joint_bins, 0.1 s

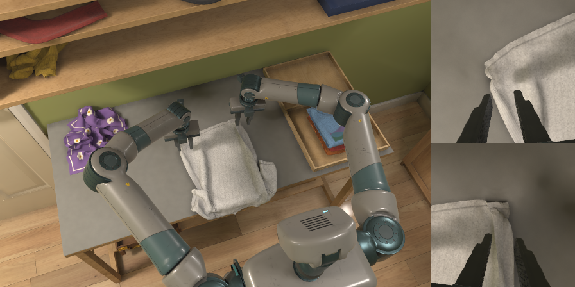R joints 90 23 -92 82 -94 83 -111, 707 -96 888, 10 3 -99, -16 -99 -5, 36. L joints 109 27 -123 92 104 -62 49, 671 158 886, 8 -4 -100, -16 -99 3, 36. Torso joints 651. Base. Camera -53 260 2191, 47 -15 -87, -31 -95 -1

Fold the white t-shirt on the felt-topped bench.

127 126 128 122 128 127 117 72 126 127 129 123 129 128 130 71 128 128 128 128
